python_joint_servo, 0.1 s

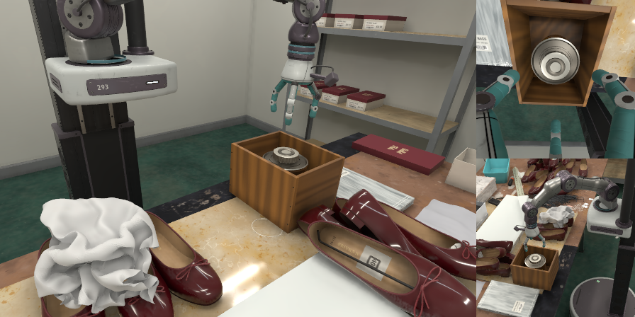R joints -45 57 67 57 161, 391 332 248, -1 -2 -100, -44 -90 2, 96, tips 0 -55 124, 48 27 123, -48 28 123. Torso joints 751. Camera 830 -208 455, -68 58 -44, 63 77 5
arm.servo_j([-0.784, 0.995, 1.171, 0.993, 2.815])
arm.gripper.move(0.096)
arm.move_thumb(0.000, -0.055, 0.124)
arm.move_index(0.048, 0.027, 0.123)
arm.move_middle(-0.048, 0.028, 0.123)
torso.move(0.751)

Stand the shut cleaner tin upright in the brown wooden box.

finish()
